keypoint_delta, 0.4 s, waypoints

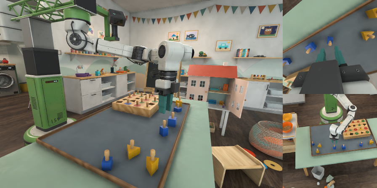R 103 183 492, 0 100 0, -68 0 -73, 32. Base. Camera 1050, 1 24 97, 100 -3 0

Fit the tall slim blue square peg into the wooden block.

R501542497502500498499500500 B500500500
